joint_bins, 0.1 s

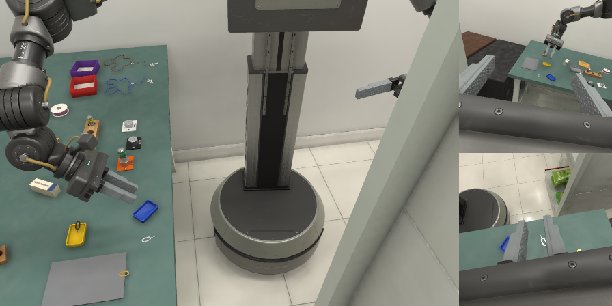R joints 77 58 -100 68 -52 49 -172, 530 -396 153, 3 76 -65, 98 11 17, 24. L joints 26 37 -17 120 -51 7 -123, 493 105 339, 29 -96 -7, -96 -28 -4, 110. Torso joints 825. Camera 995 -178 714, -72 0 -69, 1 100 -1

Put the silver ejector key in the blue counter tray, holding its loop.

130 109 99 108 144 144 129 55 128 128 128 128 128 128 128 255 128
